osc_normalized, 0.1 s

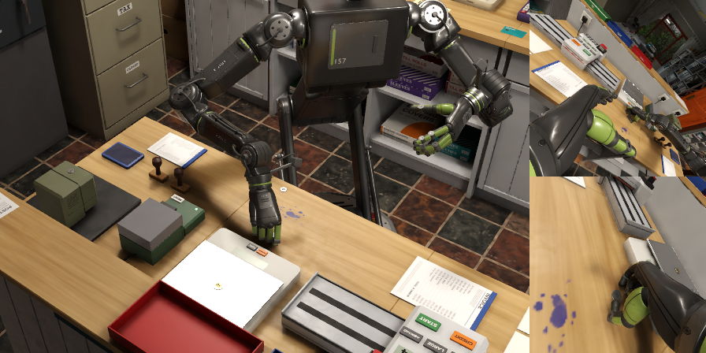R 499 -311 -2, -1 1 -100, 100 7 -1, 17, tips 17 25 107, 17 69 108, 6 43 74, -10 40 66, -22 39 60. L 456 55 283, -26 -92 -28, -96 21 21, 96, tips 15 12 123, 21 -106 124, 4 -106 125, -13 -107 122, -28 -104 102. Camera 1791 -547 1327, -75 13 -65, 16 99 0

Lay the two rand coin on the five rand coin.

[0.000, 0.000, 0.000, 0.000, 0.000, 0.000, 0.66, 0.000, 0.000, 0.000, 0.000, 0.000, 0.000, 0.000, 0.000, 0.000, 0.000, 0.000, 0.000, 0.000, 0.000, 0.000, 0.000, 0.000, 0.000, 0.000, 0.000, 0.000, -1.00, 0.000, 0.000, 0.000, 0.000, 0.000, 0.000, 0.000, 0.000, 0.000, 0.000, 0.000, 0.000, 0.000, 0.000, 0.000]
